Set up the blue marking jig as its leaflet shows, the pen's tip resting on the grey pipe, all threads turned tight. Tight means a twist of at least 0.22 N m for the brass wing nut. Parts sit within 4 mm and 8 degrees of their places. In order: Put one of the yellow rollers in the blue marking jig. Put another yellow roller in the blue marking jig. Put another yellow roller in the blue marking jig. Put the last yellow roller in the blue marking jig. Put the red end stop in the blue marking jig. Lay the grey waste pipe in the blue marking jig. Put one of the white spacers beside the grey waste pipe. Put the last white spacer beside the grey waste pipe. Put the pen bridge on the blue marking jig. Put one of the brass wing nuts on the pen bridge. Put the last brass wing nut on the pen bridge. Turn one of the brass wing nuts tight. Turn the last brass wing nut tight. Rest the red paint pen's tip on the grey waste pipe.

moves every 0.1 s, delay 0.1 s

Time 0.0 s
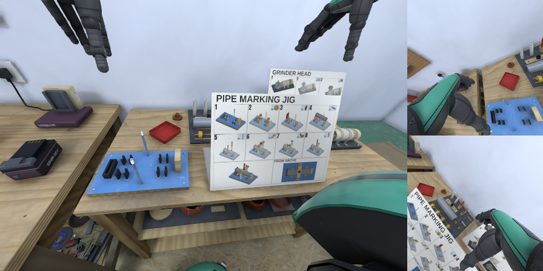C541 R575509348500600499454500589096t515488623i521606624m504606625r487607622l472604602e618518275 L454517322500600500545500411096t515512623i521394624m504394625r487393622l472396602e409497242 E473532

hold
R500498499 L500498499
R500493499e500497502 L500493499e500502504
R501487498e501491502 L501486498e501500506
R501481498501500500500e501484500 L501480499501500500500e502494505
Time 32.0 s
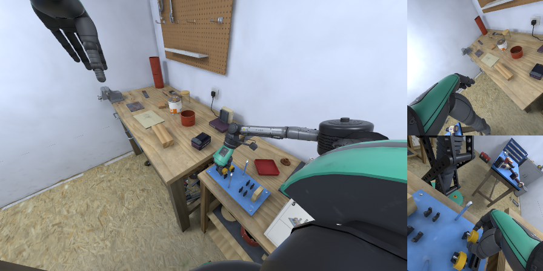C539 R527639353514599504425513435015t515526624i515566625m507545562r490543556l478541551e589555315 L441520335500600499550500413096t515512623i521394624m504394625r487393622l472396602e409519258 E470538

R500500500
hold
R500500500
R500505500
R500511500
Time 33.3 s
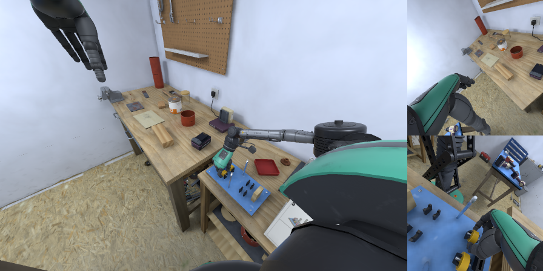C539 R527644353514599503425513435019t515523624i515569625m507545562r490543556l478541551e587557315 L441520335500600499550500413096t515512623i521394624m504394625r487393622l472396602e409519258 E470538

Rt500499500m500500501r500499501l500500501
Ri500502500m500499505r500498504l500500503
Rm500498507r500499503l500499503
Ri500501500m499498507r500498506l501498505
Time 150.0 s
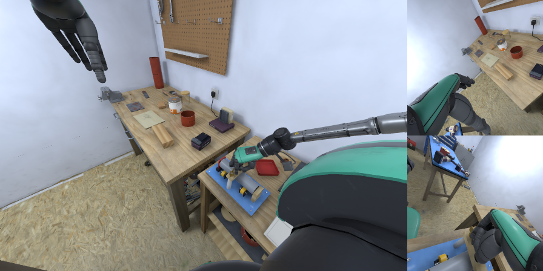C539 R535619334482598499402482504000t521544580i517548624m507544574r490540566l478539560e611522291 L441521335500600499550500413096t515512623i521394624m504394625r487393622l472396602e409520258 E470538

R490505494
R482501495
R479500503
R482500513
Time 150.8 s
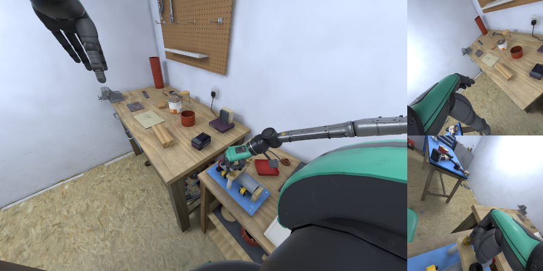C539 R528621340482598499402482504000t521544580i517547624m507544574r490540566l478539560e610529296 L441521335500600499550500413096t515512623i521394624m504394625r487393622l472396602e409520259 E470538

R523500499
R521500488i500502501
R511501480i500498499
R500501475
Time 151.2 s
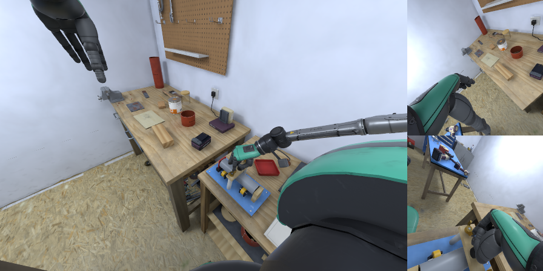C539 R536621339482598500402482504000t521544580i516552626m507544574r490540566l478539560e610525293 L441521335500600499550500413096t515512623i521394624m504394625r487393622l472396602e409520258 E470538

R489501477i500498499
R480500486
R477500499i500502501
R479500510i499505502
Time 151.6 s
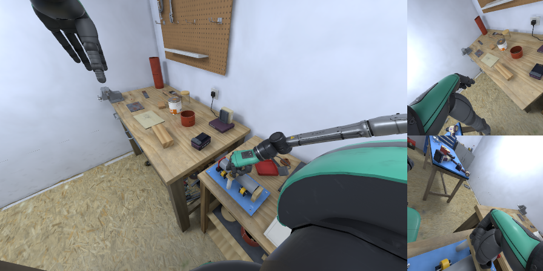C539 R531621333482598499402482504000t521543580i518544623m507544574r490540566l478539560e610523293 L441521335499600499550500413096t515512623i521394624m504394625r487393622l472396602e409520259 E470538

R488499519
R498499523i499504501
R510500521i499504501
R519500514
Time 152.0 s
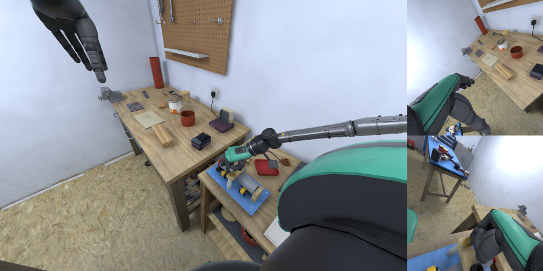C539 R528621341482598499402482504000t521544580i517547624m507544574r490540566l478539560e609529296 L441521335500600499550500413096t515512623i521394624m504394625r487393622l472396602e409520258 E470538

R523500503i499504501
R522500491i499504501
R515500482
R504500477
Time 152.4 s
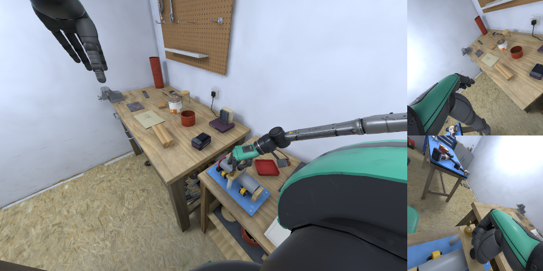C539 R536621339483598500402483504000t521544580i517550625m507544574r490540566l478539560e610524293 L441521335500600499550500413096t515512623i521394624m504394625r487393622l472396602e409520258 E470538

R491500477i500501500
R482500483
R477500494
R477500507i499504501
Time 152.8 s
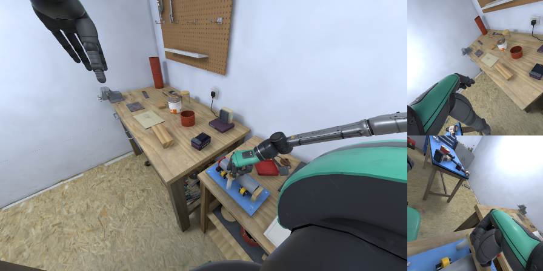C539 R530621333483598500402483504000t521544580i518545624m507544574r490540566l478539560e610523294 L441521335499600499550500413096t515512623i521394624m504394625r487393622l472396602e409520259 E470538

R485500517
R496500522
R507499522
R517500516i499505502
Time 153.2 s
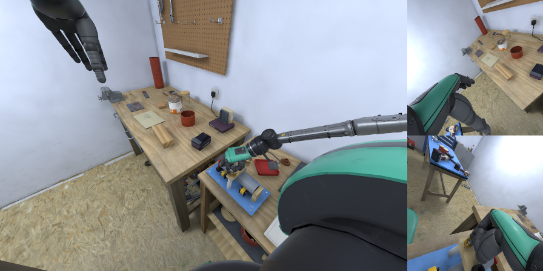C539 R528621340482598499402482504000t521543580i517547624m507544574r490540566l478539560e609528297 L441521335500600499550500413096t515512623i521394624m504394625r487393622l472396602e409520258 E470538

R522500506i499506502
R523500494i499505501
R517500485i500501500
R507501478i500499500
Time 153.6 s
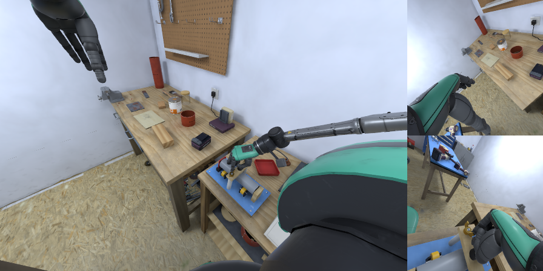C539 R536621340482598500402482504000t521544580i516553626m507544574r490540566l478539560e610524294 L441521335500600499550500413096t515512623i521394624m504394625r487393622l472396602e409520258 E470538

R495501475i500498499
R484500479
R478500490i500501500e500508503
R476500503
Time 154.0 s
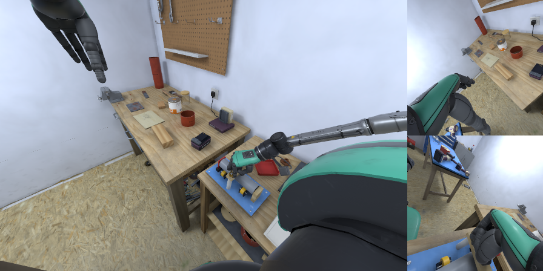C539 R531621333483598500402483504000t521544580i518545624m507544574r490540566l478539560e610522294 L441520335499600499550500413096t515512623i521394624m504394625r487393622l472396602e409520259 E470538

R482500515i499504501
R492500522i499507502
R504500523i499504501
R515499518i499505501
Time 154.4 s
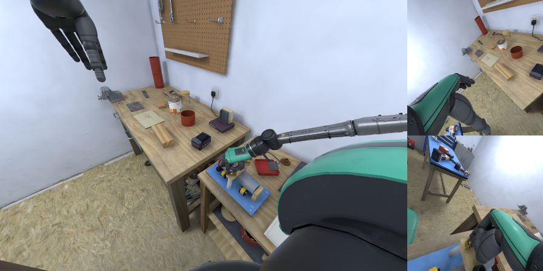C539 R528621340482598499402483504000t521543580i517546624m507544574r490540566l478539560e609528297 L441520335500600499550500413096t515512623i521394624m504394625r487393622l472396602e409519258 E470538

R522499509i499505501
R524500497
R519500487
R510500479
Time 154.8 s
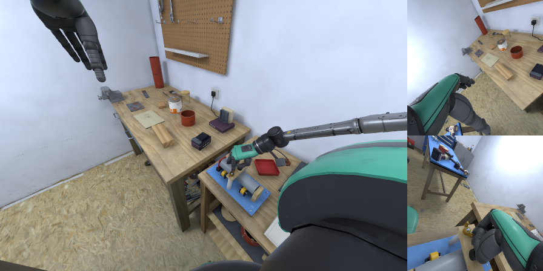C539 R536621340482598500402482504000t521544580i517550625m507544574r490540566l478539560e610524294 L441520335500600499550500413096t515512623i521394624m504394625r487393622l472396602e409519258 E470538

R500501477
R491501481
R486500489i499505501
R485499496
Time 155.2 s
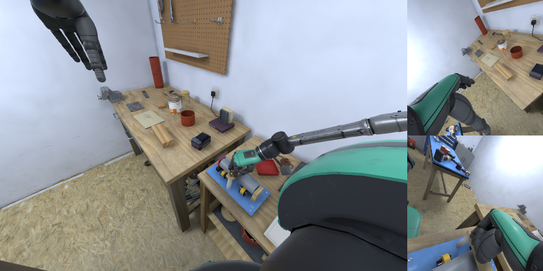C539 R533622333483598500402483504000t521544580i517546624m507544574r490540566l478539560e610522293 L441520335499600499550500413096t515512623i521394624m504394625r487393622l472396602e409519259 E470538

R486499500i499507502
R489500503
R492500504
hold
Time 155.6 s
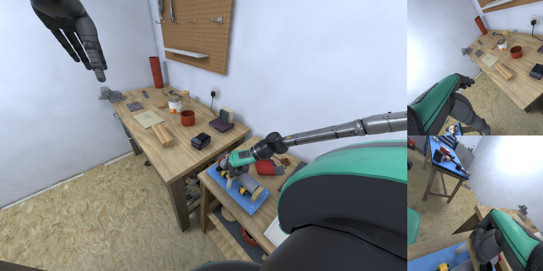C539 R529622334483598499402483504000t521543580i518544623m507544574r490540566l478539560e609523295 L441520335499600499550500413096t515512623i521394624m504394625r487393622l472396602e409519259 E470538

hold
Ri498510502
Ri498511503
R497499503
R495499505i498512503
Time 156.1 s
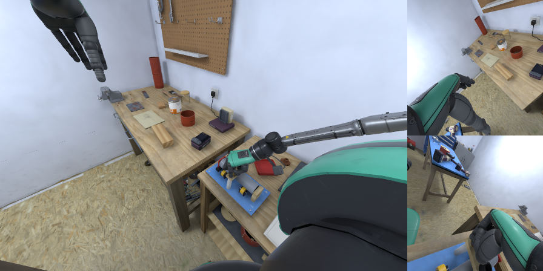C539 R529622334483598499402483504000t521543580i518544623m507544574r490540566l478539560e609524295 L441520335499600499550500413096t515512623i521394624m504394625r487393622l472396602e409519259 E470538

R494499506i498513503
hold
Ri497515504
hold
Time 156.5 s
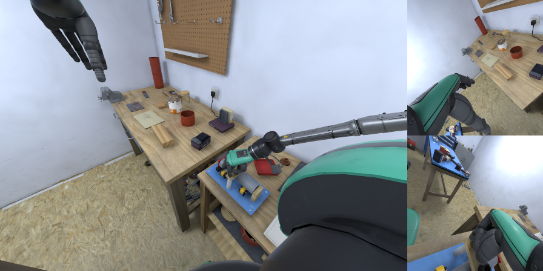C539 R528622334483598499402483504000t521543581i518543623m507544574r490540566l478539560e608525296 L441520335499600500550500413096t515512623i521394624m504394625r487393622l472396602e408519259 E470538

Ri497516504
R499493502
R502483498
R512476504i497516503
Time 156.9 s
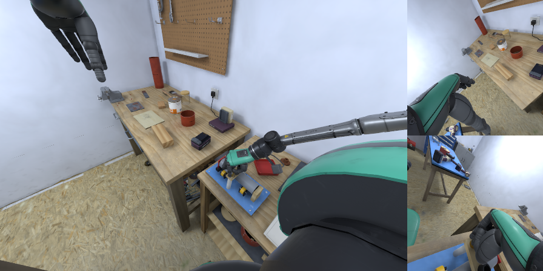C539 R528619333482598499402482504000t521544580i517549625m507544574r490540566l478539560e609522294 L441520335499600499550500413096t515512623i521394624m504394625r487393622l472396602e409519258 E470538

R528478517i498514503
R541486528i500502500
R548494534i501494498
R545502531i501492498
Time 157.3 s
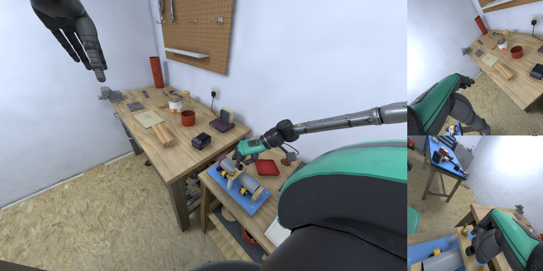C539 R543613343482598500402482504000t521544580i517552626m507544574r490540566l478539560e610517291 L441520335500600499550500413096t515512623i521394624m504394625r487393622l472396602e409519259 E470538

R535508525
R521513516
R509516507i501500500
R499514501i500499500
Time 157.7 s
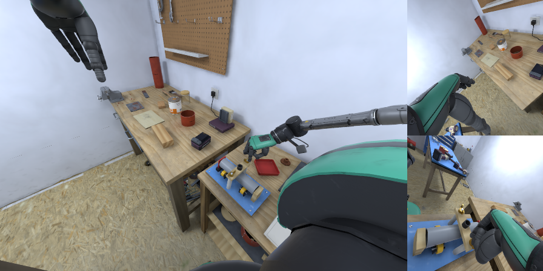C539 R553618351482598499402482504000t521544580i517548625m507544574r490540566l478539560e610523293 L441520335500600499550500413096t515512623i521394624m504394625r487393622l472396602e409519258 E470538

R493510500
R488505504
R486501511
R490500517
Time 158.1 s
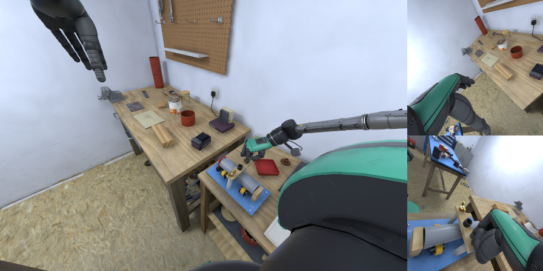C539 R549620353482598499402482504000t521544580i517546624m507544574r490540566l478539560e610527295 L441520335500600499550500413096t515512623i521394624m504394625r487393622l472396602e409519259 E470538

R500500522
R510500520
R520500513i500503501
R523499502
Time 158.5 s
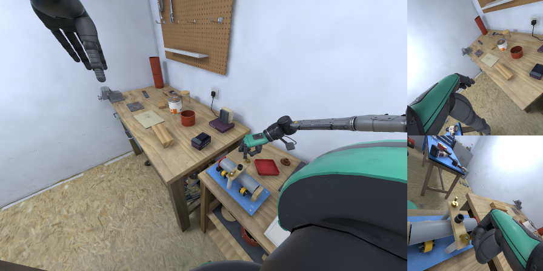C539 R552620360482598499402482504000t521544580i517549625m507544574r490540566l478539560e609533297 L441520335500600499550500413096t515512623i521394624m504394625r487393622l472396602e409519258 E470538

R522499491
R513500481
R503501476i500497499
R491501477
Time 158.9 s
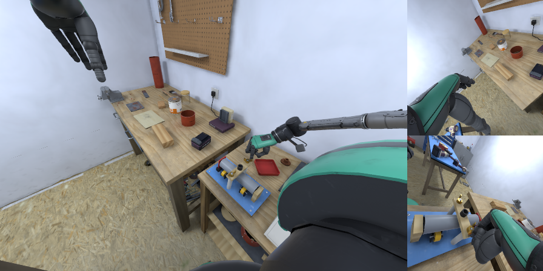C539 R557621354482598500402482504000t521544580i517548625m507544574r490540566l478539560e610526294 L441520335500600499550500413096t515512623i521394624m504394625r487393622l472396602e409519258 E470538

R481500485
R477499496
R478500508i499502501
R486500518i499502501
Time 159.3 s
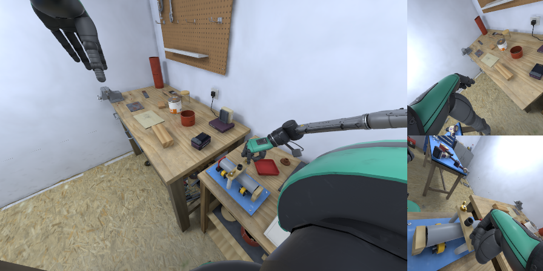C539 R551621351483598499402483504000t521544580i518544623m507544574r490540566l478539560e609525295 L441520335499600499550500413096t515512623i521394624m504394625r487393622l472396602e409519259 E470538

R497500523i499503501
R509499521i499505502
R518499515
R522500505
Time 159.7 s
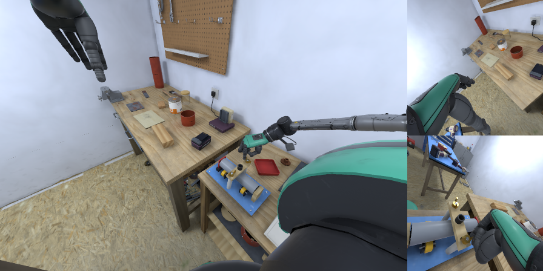C539 R552621359482598499402482504000t521544580i517551625m507544574r490540566l478539560e609532297 L441520335500600499550500413096t515512623i521394624m504394625r487393622l472396602e409519258 E470538

R522500494i500499500
R516500484i500499500
R506501477i500497499
R493501475i500496499
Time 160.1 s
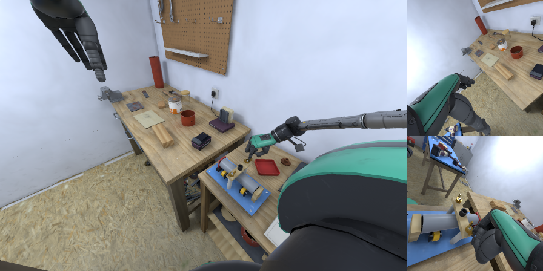C539 R558620357483598501402483504000t521544580i516552626m507544574r490540566l478539560e609528295 L441520335500600499550500413096t515512623i521394624m504394625r487393622l472396602e409519258 E470538

R482501480i500498499
R477500492
R477500505i500501500
R484500516
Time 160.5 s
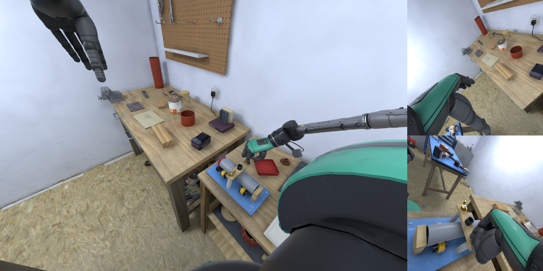C539 R550621352483598500402483504000t521544580i518545623m507544574r490540566l478539560e609526296 L441520335499600500550500413096t515512623i521394624m504394625r487393622l472396602e409519259 E470538

R494500523
R506500522i499504502
R517500517i499504502
R522500506i499502501
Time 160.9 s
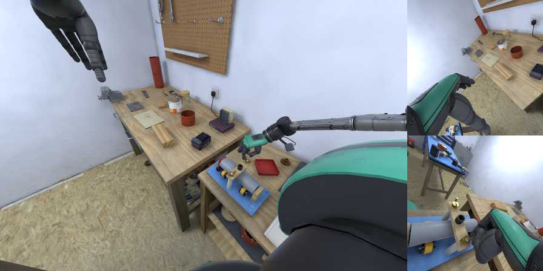C539 R550621359482598499402482504000t521544580i517550625m507544574r490540566l478539560e609532297 L441520335500600499550500413096t515512623i521394624m504394625r487393622l472396602e409519258 E470538

R523500495i500497499
R517500485
R507500477
R495500476i501495498
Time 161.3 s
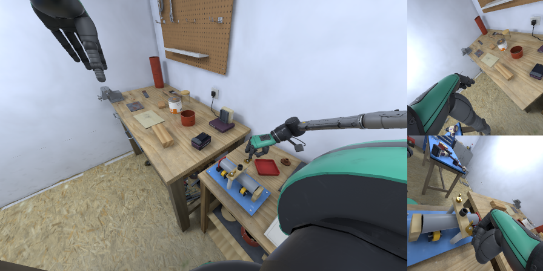C539 R558621355482598500402482504000t521544580i517550625m507544574r490540566l478539560e609526295 L441520335500600499550500413096t515512623i521394624m504394625r487393622l472396602e409519258 E470538

R485500480i501495498
R478500490i500497499
R476500502i500498500
R481500514
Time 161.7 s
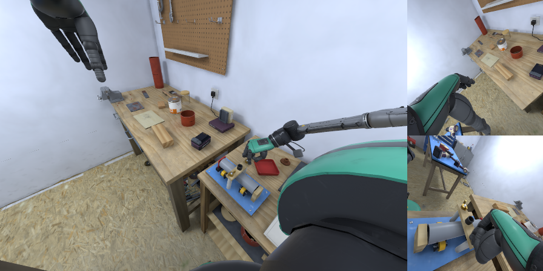C539 R550621352483598500402483504000t521544580i518541622m507544574r490540566l478539560e609525296 L441520335499600499550500413096t515512623i521394624m504394625r487393622l472396602e409519259 E470538

R492500522i499503501
R504500523
R515500519i499505502
R522501510
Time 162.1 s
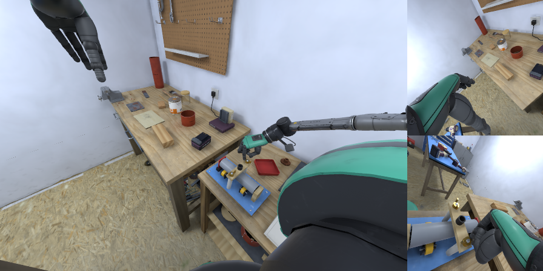C539 R551621359482598499402482504000t521544580i517547624m507544574r490540566l478539560e609532298 L441520335500600500550500413096t515512623i521394624m504394625r487393622l472396602e409519259 E470538

R524500499i500501500
R519500488i500499500
R510500479i500499499
R498500476i501494498
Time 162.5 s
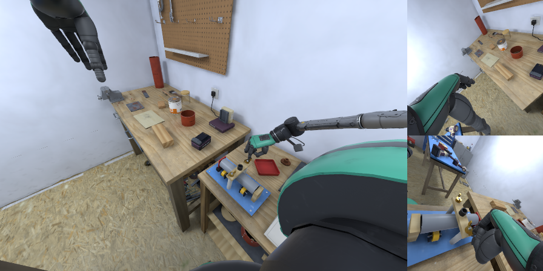C539 R558621356482598500402482504000t521544580i517550625m507544574r490540566l478539560e609526296 L441520335500600499550500413096t515512623i521394624m504394625r487393622l472396602e409519258 E470538

R487501477i501495498
R481500486i500498500
R480500497i500501500
R483500506
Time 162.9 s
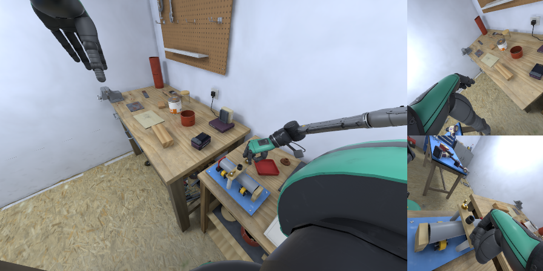C539 R552621351483598500402483504000t521544580i518544623m507544574r490540566l478539560e609524296 L441520335499600499550500413096t515512623i521394624m504394625r487393622l472396602e409519259 E470538

R489500511i500502501
R495500512i499503501
R498500511i499502501
R500500509
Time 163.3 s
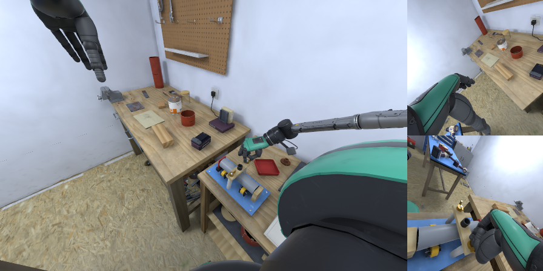C539 R548622354482598499402482504000t521544580i518542622m507544574r490540566l478539560e608528297 L441520335500600499550500413096t515512623i521394624m504394625r487393622l472396602e409519259 E470538

hold
hold
hold
R501493500
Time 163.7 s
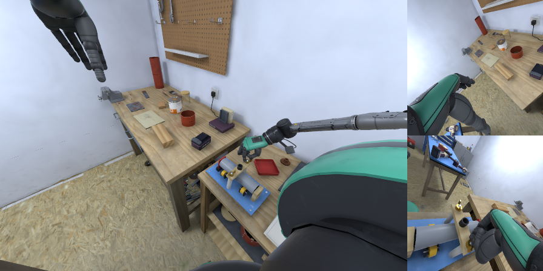C539 R548622355482598499402482504000t521544580i518543622m507544574r490540566l478539560e609529298 L441520335500600500550500413096t515512623i521394624m504394625r487393622l472396602e409519259 E470538

R502486495e502483493
R502479495e502481492
R501478497i500501500
R500485498i500502501
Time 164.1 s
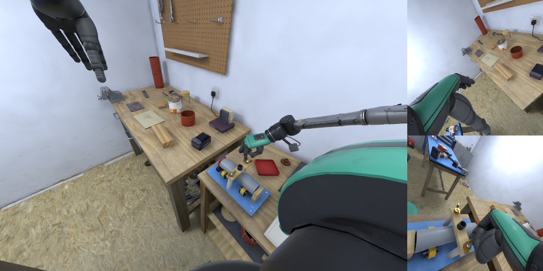C539 R549615353483598500402483504000t521544580i518545623m507544574r490540566l478539560e609522295 L441521335500600499550500413096t515512623i521394624m504394625r487393622l472396602e409520258 E470538

Ri500501501
hold
Ri500501500
hold
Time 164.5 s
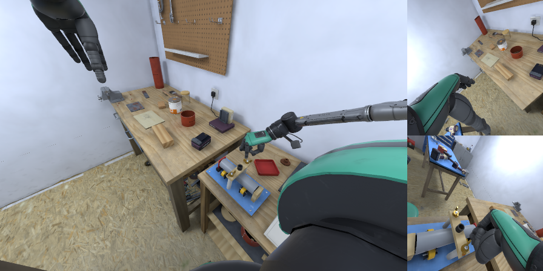C539 R549613353482598500402482504000t521544580i518546624m507544574r490540566l478539560e609521294 L441521335500600499550500413096t515512623i521394624m504394625r487393622l472396602e409520258 E470538

hold
Rt500501502i499505502m499500501
Rt499499517i499517505m499501512
Rt496482538i500539505m498510532
Rt494454540i503545502m499539546
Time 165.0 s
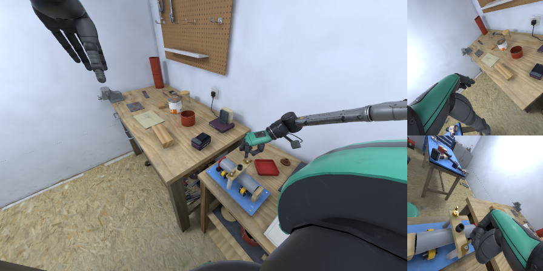C539 R549613353482598500402482504000t521544591i517555627m506544582r490540566l478539560e609522295 L441521335500600499550500413096t515512623i521394624m504394625r487393622l472396602e409520258 E470538

Rt496450525i505538498m501559537l501500500
Rt498464506i505520497m502551517
Rt499483498i504514496
Rt499493498
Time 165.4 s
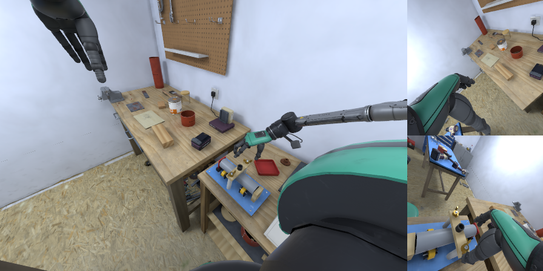C539 R549613353482598499402482504092t516493624i522599626m506602626r490540566l478539560e609522294 L441521335500600499550500413096t515512623i521394624m504394625r487393622l472396602e409520258 E470538

hold
Rm500501500
hold
hold
Ri500503499
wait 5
